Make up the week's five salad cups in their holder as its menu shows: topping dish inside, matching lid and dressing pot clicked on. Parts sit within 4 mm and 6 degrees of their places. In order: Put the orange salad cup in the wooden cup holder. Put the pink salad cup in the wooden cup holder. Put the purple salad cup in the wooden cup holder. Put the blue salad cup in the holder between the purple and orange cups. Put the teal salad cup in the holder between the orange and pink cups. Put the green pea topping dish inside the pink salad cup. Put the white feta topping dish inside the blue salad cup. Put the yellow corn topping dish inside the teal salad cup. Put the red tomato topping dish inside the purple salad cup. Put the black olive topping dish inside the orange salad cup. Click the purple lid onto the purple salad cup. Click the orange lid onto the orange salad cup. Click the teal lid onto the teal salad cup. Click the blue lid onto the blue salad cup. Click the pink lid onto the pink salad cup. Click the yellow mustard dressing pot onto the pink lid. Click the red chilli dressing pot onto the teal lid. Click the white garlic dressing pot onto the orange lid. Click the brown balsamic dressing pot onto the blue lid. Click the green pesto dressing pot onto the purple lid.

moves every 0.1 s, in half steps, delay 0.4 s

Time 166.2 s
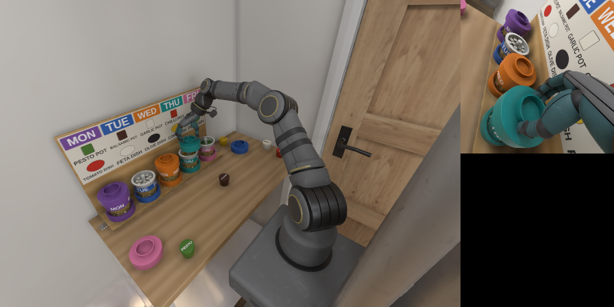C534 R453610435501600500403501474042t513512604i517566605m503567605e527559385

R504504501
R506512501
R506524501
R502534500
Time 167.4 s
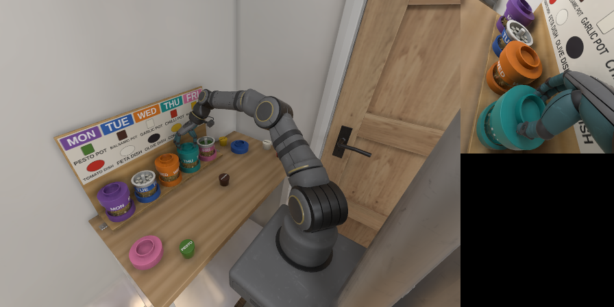C534 R452618435499600501403499474044t513510604i518567605m503568605e528561387

R503502503t500508500i500495500m500497500
R501498502t500499500i500501500m500501500
R502494500t500499500m500501500
R502490500t500498500i500501500m500502500
R502484500t500498500i500501500m500502500
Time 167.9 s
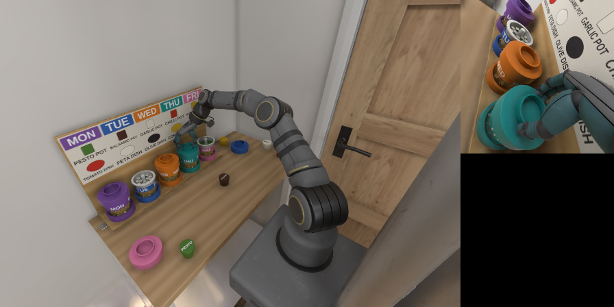C534 R452618435499600500403500474044t513510604i518567605m503568605e528562387

R502472500t500494500i500505500m500505500
R503462503500502500500t500491500i500512500m501510500
R523460516500508500500t500492500i500511500
R546468531500518500500i500505500m501505500
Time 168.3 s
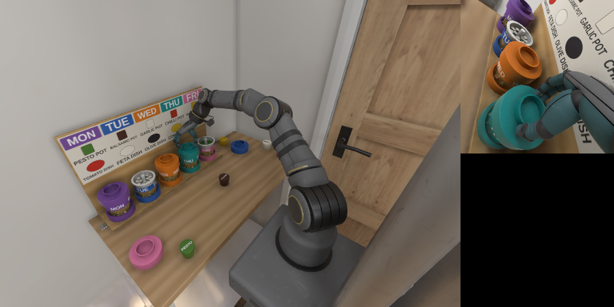C534 R452617435500600500403500474050t513508604i518569605m503570605e528561386

R571488548500530500500t500499500m500501500
R585508557500540500500
R592522561500544500500
R592528561500546500500
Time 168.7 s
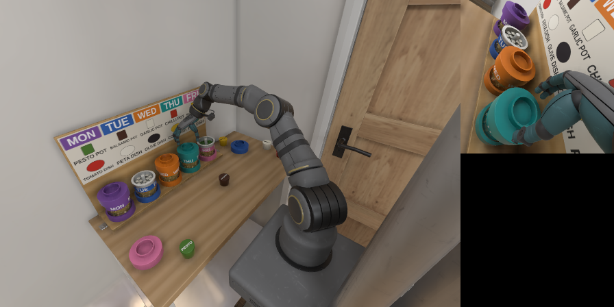C534 R454611437500600500403500477068t513499604i518580605m503580605e528560386

R592530561500546500500
R590530563500548500500
R592530563500548500500
R592530563500546500500
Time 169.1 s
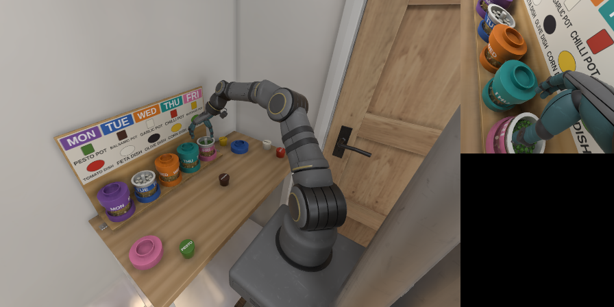C534 R469613447500600500400500501068t513499604i518580605m503580605e536555385

R592530561500546500500
R590534561500546500500
R585544557500546500500
R578554553500546500500
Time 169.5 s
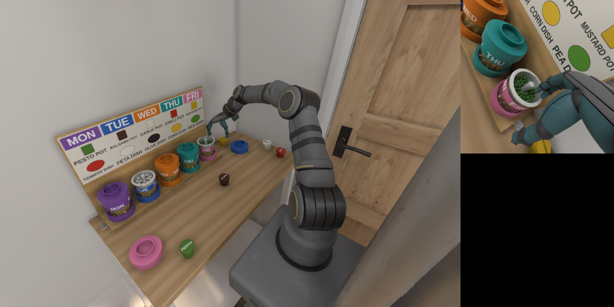C534 R486618458500600500405500531068t513499604i518580605m503580605e543553384

R558560541500540498500
R537558525502532499500
R516540510502520499500
R505518503
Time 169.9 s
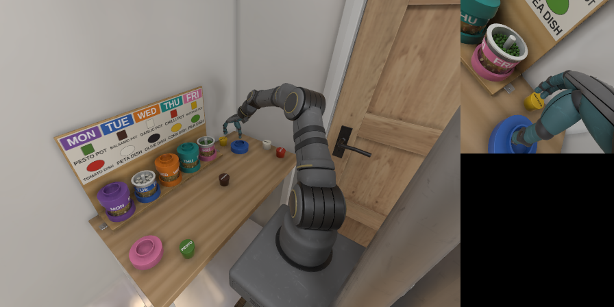C534 R502625469499600499418500557068t513499604i518580605m503580605e548555385

R500504500500502500500
hold
hold
R500502500t500503500i500497500m500497500
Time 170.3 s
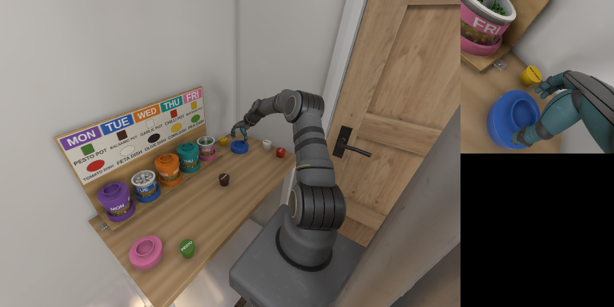C534 R509634474500600500429500571068t513499604i518580605m503580605e548558387

R500514500t500505500i500495500m500495500
R500528502t500505500i500495500m500495500
R498530501t500505500i500495500m500495500
R498522501t500505500i500495500m500495500
R498512500t500505500i500495500m500495500
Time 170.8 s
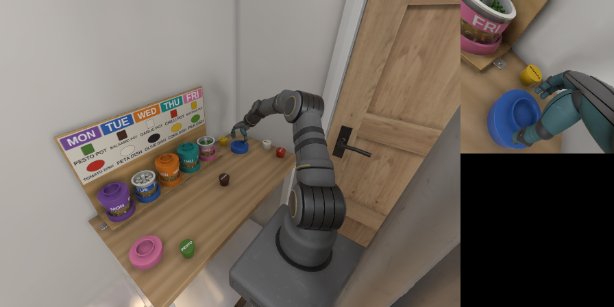C534 R509635474500600500429500571065t513500605i518578605m503578605e548558387

Rt500504500i500495500m500495500
Rt500504500i500495500m500495500
Rt500499500i500495500m500495500
Rt500506500i500497500m500499500
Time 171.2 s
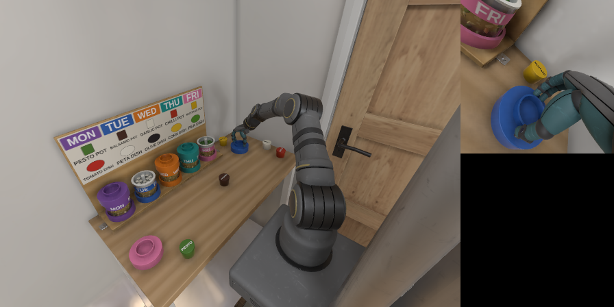C534 R509639474500600500429500571053t513506605i518572605m503572605e549560389

Rt501517498i500491499m500496499
Rt501528495i499485497m500493498
Rt502528494i499484497m500492498
Rt502529493i499481496m500489497
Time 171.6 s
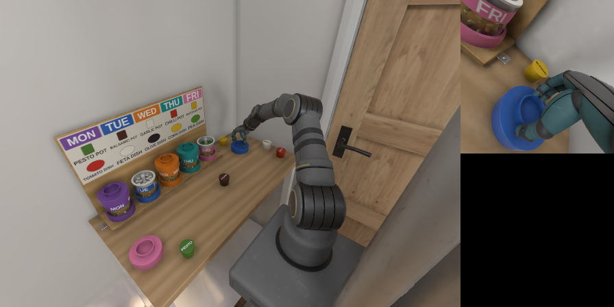C534 R509640474500600500429500571048t513507605i518567605m503568605e549560389

R500494500
R500472498m501489498
R497444493500502500500
R490418471500504500500
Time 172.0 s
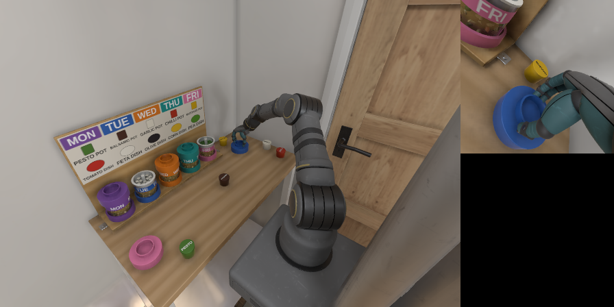C534 R509640474500600500429500571043t513512604i518567605m503568605e549560389

R480404446500508500500t501520497i500487498m500492499
R468414416500510500500t501519497m500493499
R459434398500512500500t501522495i500485497m500492498
R447456387498512500500t502525494i499484497m500491498
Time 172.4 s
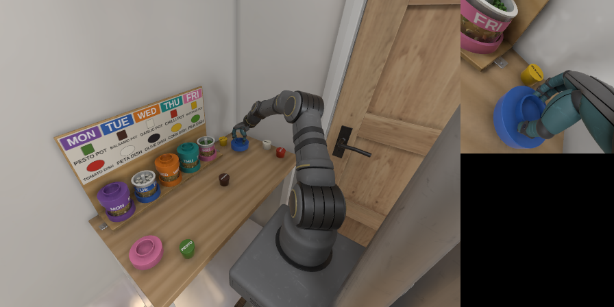C534 R509634473500600500430500571042t513512604i518566605m503567605e548558387

R439468385498512500500t502528493i499482496m500490497
R430474387498512500500
R425474392498512500500
R417474398500512500500
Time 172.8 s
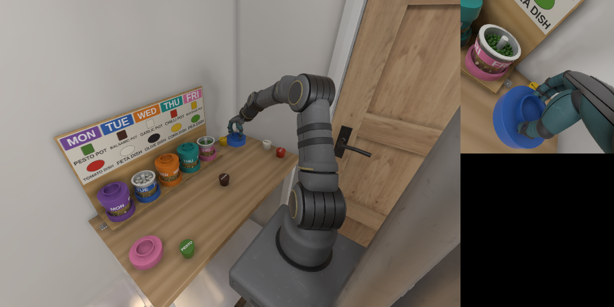C534 R501619455500600501435499576042t512512604i518566605m503567605e545539370

R412474403500512500500
R405474407500512500500
R402474411498512501500
R396474418498512501500
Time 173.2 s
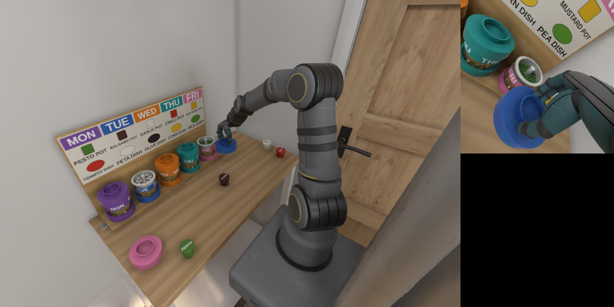C534 R490615438500600500441500581042t512512604i518566605m503567605e540533358

R393474423500512502500
R390474428500512500500
R387474432500514500500
R383474439500514500500
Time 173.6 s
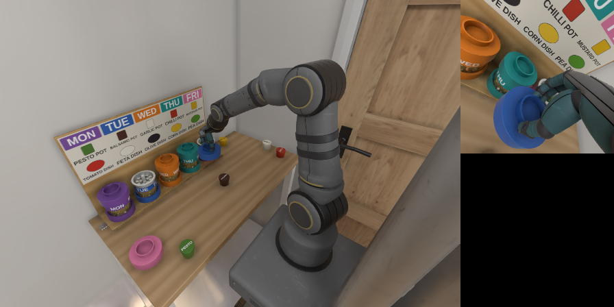C534 R473610421500600500447500585041t512512604i518566605m503567605e536529347

R380476445500512502500
R376480452500512502500
R375486456500512502500
R377506463500512500500
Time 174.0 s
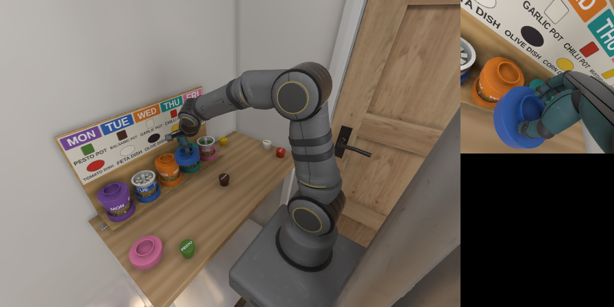C534 R453605408500600500453500589041t512512604i518566605m503567605e530530345

R386526469500510500500
R417546478500510502500
R451552488
R482538498501504502500
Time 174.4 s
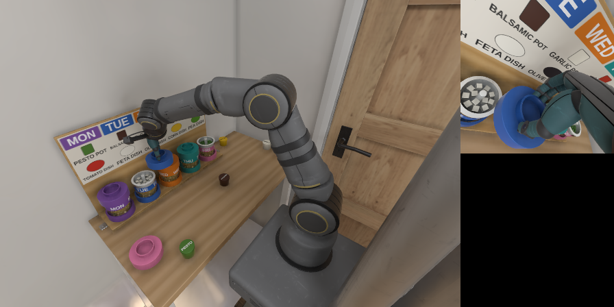C534 R431602399500600500461500592041t512512604i518566605m503567605e517536347

R496518501t503524495i499484497m501491498
Rt503519497i499488498m501493499
hold
Rt501521496
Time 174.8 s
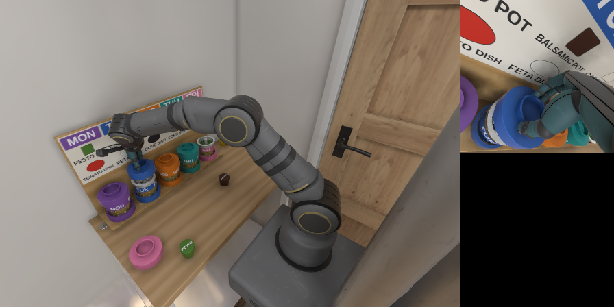C534 R417610395500600500466500594041t512512604i518566605m503567605e502546348

R501500502
R502512500t501524495i500485497m500492498
R502522500t501527494i500483497m500490498
R502530500t502529493i499482497
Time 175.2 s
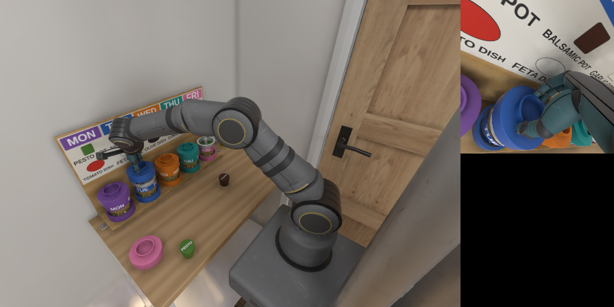C534 R416611395500600500466500594044t514510605i517566605m503567605e501547348

R502530500i499482496
R502530500m501489497
R502530500
R502528500
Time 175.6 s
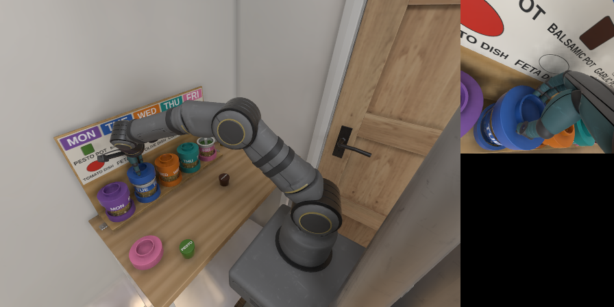C534 R416614395500600500466500594044t513510605i518566605m503567605e501548348

R502530500
hold
hold
hold
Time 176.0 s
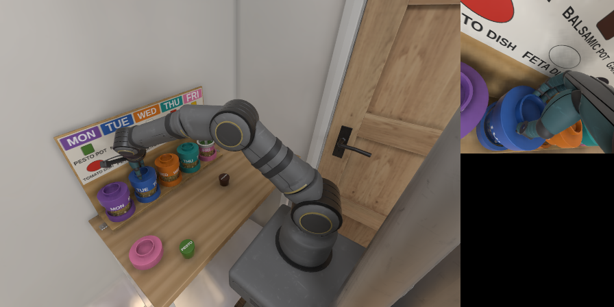C534 R416618395499600501466499594044t514510605i518566605m503567605e500549348

R502514500t500515498i499491499m500495499
R502502500t500501500i500500501m500500501
R501496502t500499500i500501500m500501500
R501494502t500498500i500501500m500501500
R502490500t500498500i500501500m500502500
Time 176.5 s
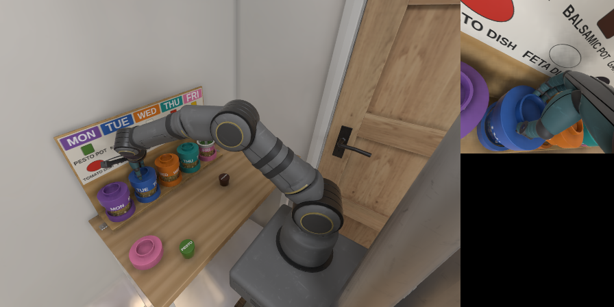C534 R416618395499600500466499594044t514511604i518567605m503568605e500549348

R502484500t500498500i500502500m500502500
R502470500t499492500i500508500m500508500
R502460499t499490500i499510500m501510500
R507454481t499493500m501507500
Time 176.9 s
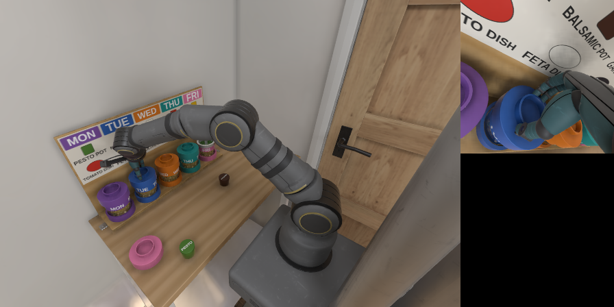C534 R416618395500600500466500594049t514508604i518569605m503570605e500549348

R514460458
R522486425
R529514404
R532538392
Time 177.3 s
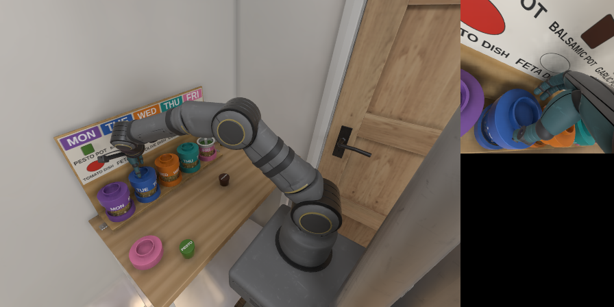C534 R417613394500600500466500594066t513500605i518578606m503578605e501548348

R532548390t500501500
R532550390
R532550390
R532550390498500500500
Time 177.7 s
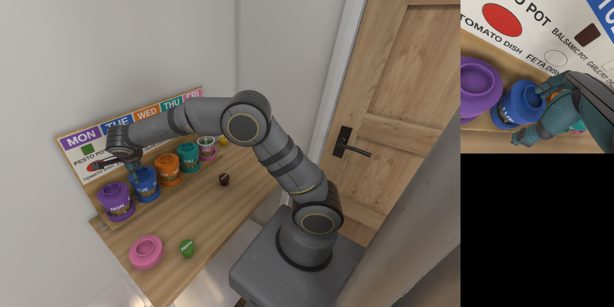C534 R420611381500600500466499594069t513498604i518580606m504579605e505542343

R532552392
R531552394
R530552400
R526548418
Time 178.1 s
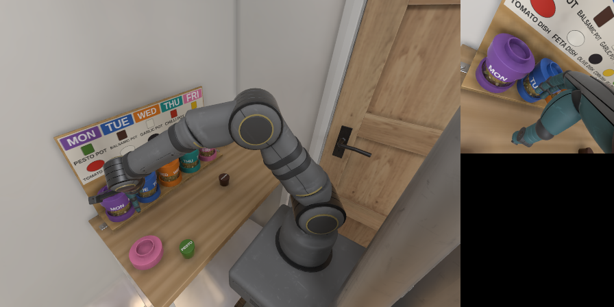C534 R426620360499600501466499594068t513499604i518580606m504579605e508539335

R518540441
R509524469
R505510489
hold
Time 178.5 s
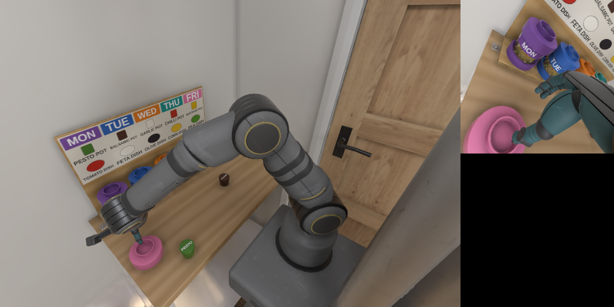C534 R432630341500600500466500594068t513499604i518580606m504579605e508539329

hold
hold
hold
hold
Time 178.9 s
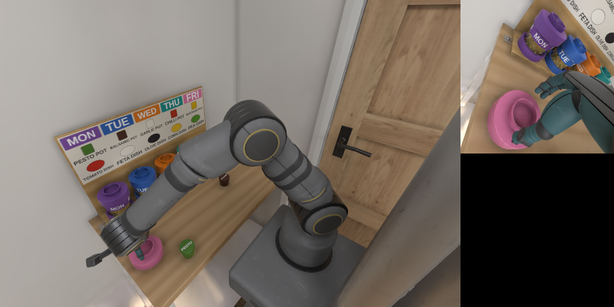C534 R433634335500600500466500594068t513499604i518580606m504579605e507540326

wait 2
R503508505t500505500i500496500m500495500
R503526505
R503534505t500505500i500496500m500495500
R501530502t500505500i500496500m500495500
R501518502t500505500i500496500m500495500
Rt500505500i500496500m500495500
Rt500505500i500496500m500495500
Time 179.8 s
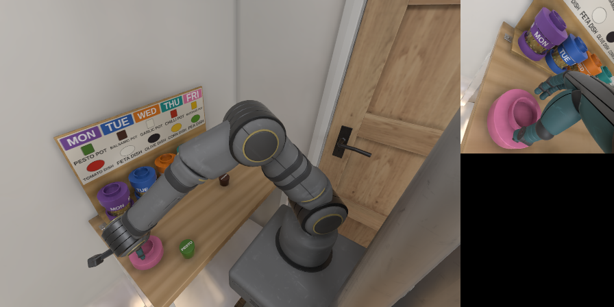C534 R434636336500600500466500594061t513503604i517577606m504576605e506541326

Rt500504500i500496500m500495500
Rt500499500i500496500m499500500
Ri500495500m500501500
Rt500501500i501500500m500499500
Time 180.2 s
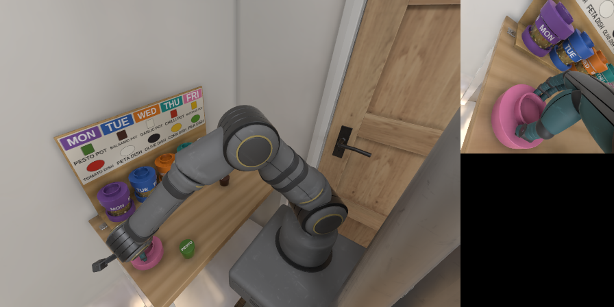C534 R434640336500600500466500594051t513508604i517572606m504570605e504542325

Rt500512499i500494499m500495499
Rt501523497i500488498m500492499
Rt502529494i499483497m500490498
R504486507
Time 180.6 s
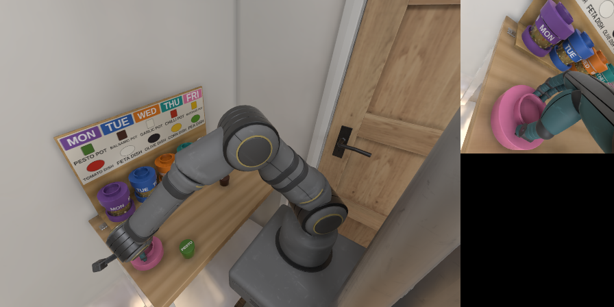C534 R434640336500600500466500594049t513507604i517568606m503569605e504542325

R508464518t502528493i499482496m501489497
R519446542m501489498
R532438571i500482497
R542440598
R547448612
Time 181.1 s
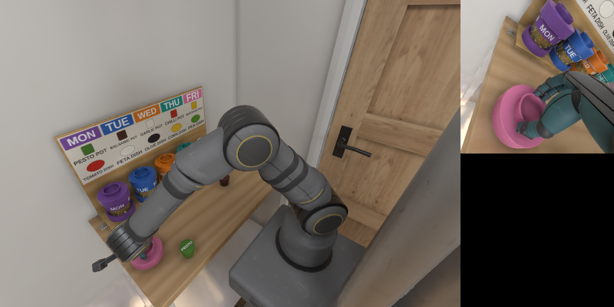C534 R434640336500600500466500594043t513512604i518567605m503568605e504542325

R548456618
R545460620
R543460621
R543462621
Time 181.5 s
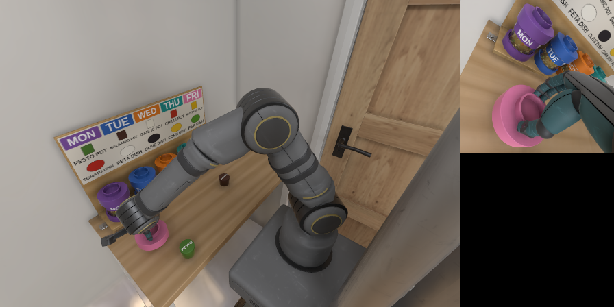C534 R438629347500600500466500594042t513513604i518566605m504567605e513536330

R543462623
R541462623
R536462624
R536462624
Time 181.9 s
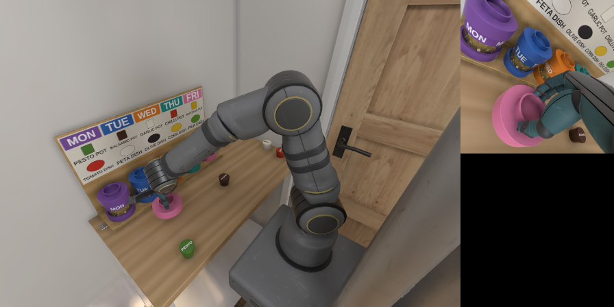C534 R448621371500600500466500594042t513513604i518566605m504567605e525531336

R534462623
R534462625
R532462625
R530462626
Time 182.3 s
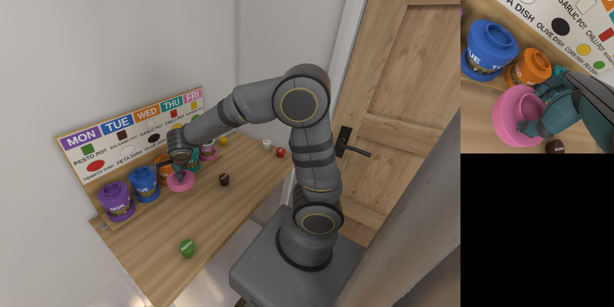C534 R454615390500600499466500594042t513513604i518566605m504567605e528530338

R530464626
R528464626
R527466628
R525472627
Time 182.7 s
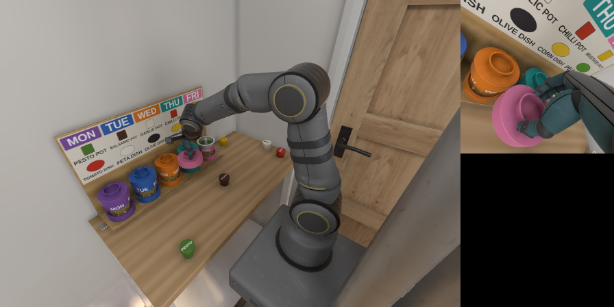C534 R460608412499600499466500594042t513513604i518566605m504567605e528531343

R522494622
R519526609
R514554581
R507566547
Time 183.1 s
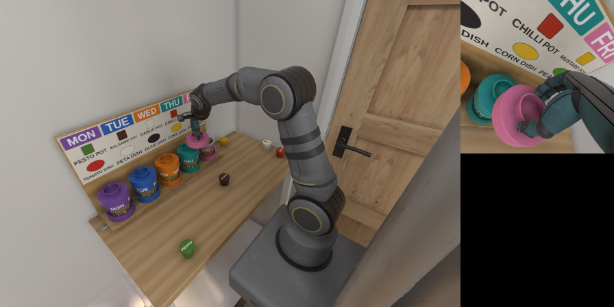C534 R465602435500600499466501594042t513513604i518566605m504567605e525534353

R502554517
R500532502
hold
hold
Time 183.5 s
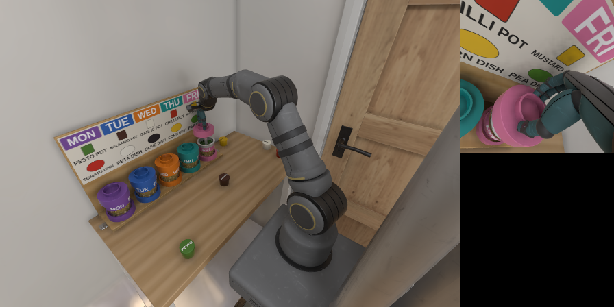C534 R469605455500600499466501594042t513513604i518566605m504567605e521542366

hold
R502508500
R502520500
R502528500
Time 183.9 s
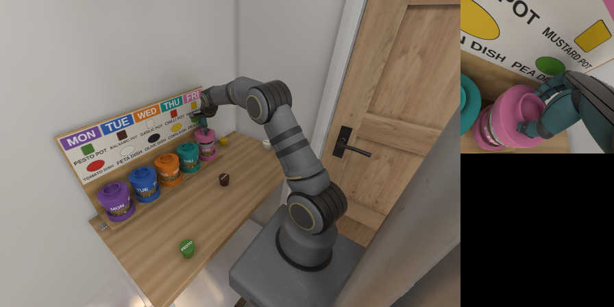C534 R469612457499600500466500594043t513512604i519567605m504568605e520545369

R502530500
R500530500
R500532500
R500528500
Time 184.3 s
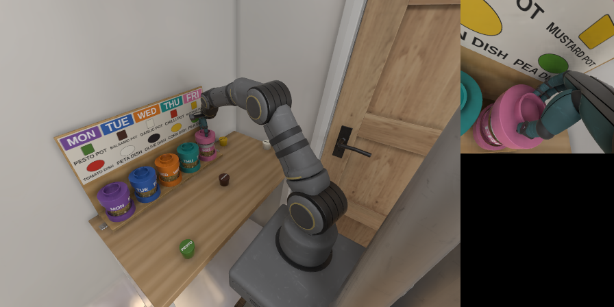C534 R469614457499600500466500594044t513511604i519567605m503568606e520545369

R502530500
R502530500
hold
hold
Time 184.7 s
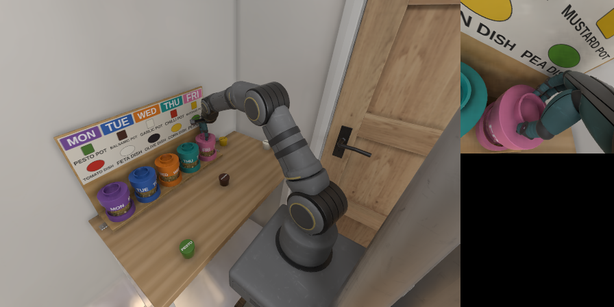C534 R469618457499600500466499594044t513510604i519567605m503567605e519546370

R502516500t501522496i499487497m500492498
R502502500t500508500i499495500m500497500
R502498500t500499500i500501500m500501500
R502494500t500499500i500501500
R502490500t500499500i500502500m500502500
R502484500t500498500i500502500m500502500
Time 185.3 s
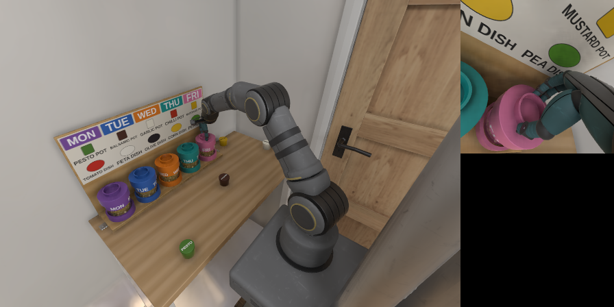C534 R469618457499600500466499594044t513510604i519567605m503568605e519547370

R500470500t500494500i500505500m500506500
R503464503t500494500i499507500m500507500
R523474516t500496500i499505500m500504500
R548494532i499502500
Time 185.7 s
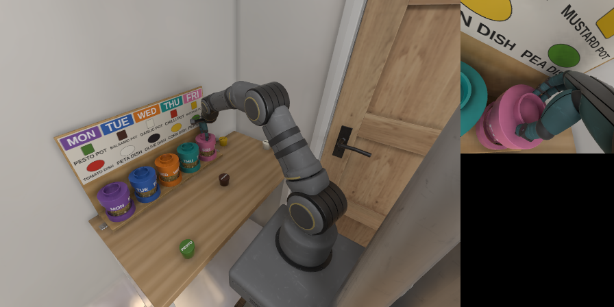C534 R469618457500600500466500594049t513508604i519569605m503570605e519546369

R566520553t499500500
R572538569
R564552583
R554558591t500501500
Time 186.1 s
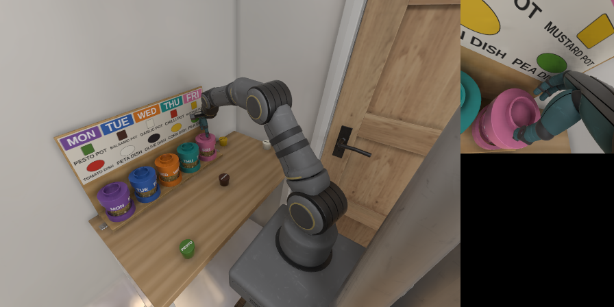C534 R470613458499600500466500594061t513502604i518576606m503576605e520545369

R538566591
R527570585
R514568563
R505558538
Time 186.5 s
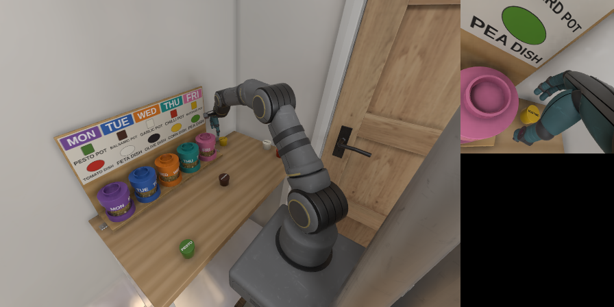C534 R482618469500600500466500594061t513502604i518576606m503576605e525550377

R500536516502500499500
hold
hold
hold
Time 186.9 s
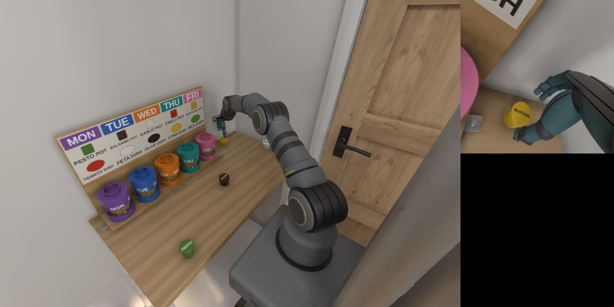C534 R488630484500600499466501594060t513503604i518576606m503576605e526566389

hold
hold
R499500498
hold
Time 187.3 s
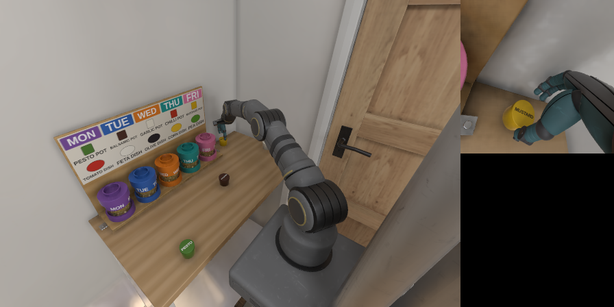C534 R488635486500600500466500594060t513503604i518576606m503576605e526571390

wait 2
R500502500t500503500i500498500m500497500
R500520500t500505500i500496500m500495500
R498536500t500505500i500496500m500495500
R498540500t500505500i500496500m500495500
R500528500t500505500i500496500m500495500
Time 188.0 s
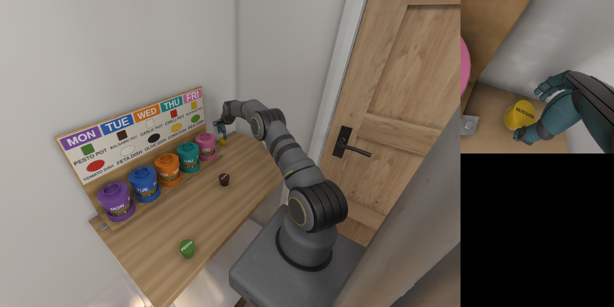C534 R487635486500600500466500594060t513503604i518576606m503576605e525571390

R500514500t500505500i500496500m500495500
Rt500505500i500495500m500495500
Rt500504500i500495500m500495500
Rt500499500i500495500m501500500
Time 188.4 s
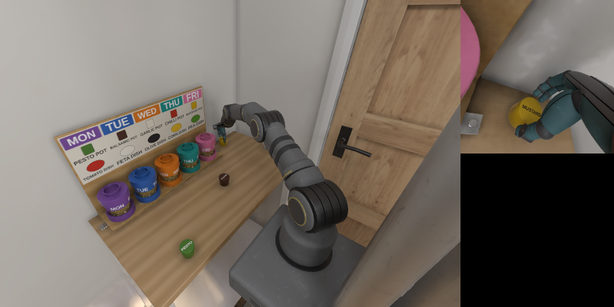C534 R487640486500600500466500594050t513508604i518572606m503570605e525573391

Ri500495500
Rt500501500i500499500m500499500
Rt501517498i500491498m500494499
Rt502532492i499481495m500489497
